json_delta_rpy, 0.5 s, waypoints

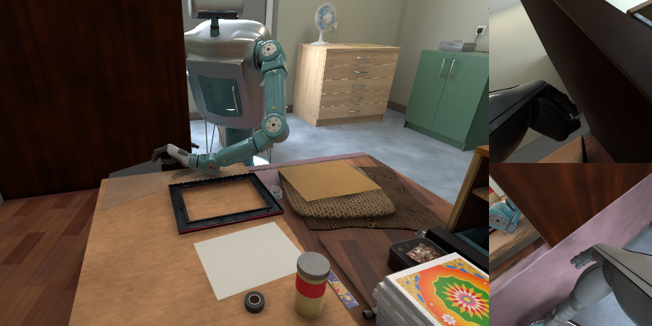R 308 -102 30, -20 81 -54, 91 -4 -40, 96, tips 15 -12 123, 21 106 124, 4 106 125. L 553 -76 108, 33 -81 -48, -33 38 -86, 0, tips 17 -40 122, 24 -52 123, 5 -54 123. Camera 1338 709 616, -80 -41 -44, -46 89 2

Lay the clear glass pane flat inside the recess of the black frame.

{"right": {"position": {"x": -0.1, "y": 0.0, "z": 0.1}}, "left": {"position": {"x": 4.8, "y": -3.0, "z": 19.2}, "rotation": {"roll": 1.7, "pitch": -7.9, "yaw": -6.3}, "thumb": {"thumb_x": 2.3, "thumb_y": -24.7, "thumb_z": -11.8}, "index": {"index_x": -3.6, "index_y": 13.6, "index_z": -6.6}, "middle": {"middle_x": 0.0, "middle_y": 6.6, "middle_z": -2.1}}}
